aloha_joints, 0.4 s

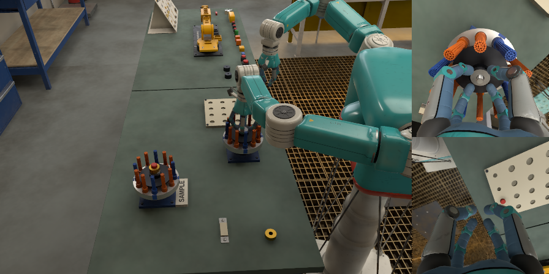R joints 97 80 -89 117 -76 80 -72, 408 -307 185, -1 0 -100, 59 -80 0, 21, tips 0 -17 123, 17 0 123, 0 17 123, -17 0 123. L joints 91 7 -71 61 -95 90 -20, 475 -69 121, 1 0 -100, -2 -100 0, 34, tips 0 24 123, 24 0 123, 0 -24 123, -24 0 123. Torso joints 416. Base. Camera 397 964 890, 16 -77 -62, -98 -19 -2
[1.595, 0.122, -1.231, 1.058, -1.659, 1.579, -0.356, 0.27, 0.000, 0.024, 0.123, 0.024, 0.000, 0.123, 0.000, -0.024, 0.123, -0.024, 0.000, 0.123, 1.687, 1.388, -1.559, 2.037, -1.318, 1.389, -1.259, 0.16, 0.000, -0.017, 0.123, 0.017, 0.000, 0.123, 0.000, 0.017, 0.123, -0.017, 0.000, 0.123, 0.416, 0.000, 0.000, 0.000]

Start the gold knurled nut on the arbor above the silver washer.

[1.619, 0.130, -1.217, 1.061, -1.642, 1.599, -0.354, 0.30, 0.000, 0.025, 0.123, 0.026, 0.000, 0.123, 0.000, -0.027, 0.124, -0.026, 0.000, 0.123, 1.687, 1.389, -1.559, 2.037, -1.318, 1.389, -1.258, 0.16, 0.000, -0.017, 0.123, 0.017, 0.000, 0.123, 0.000, 0.017, 0.123, -0.017, 0.000, 0.123, 0.416, 0.000, 0.000, 0.000]
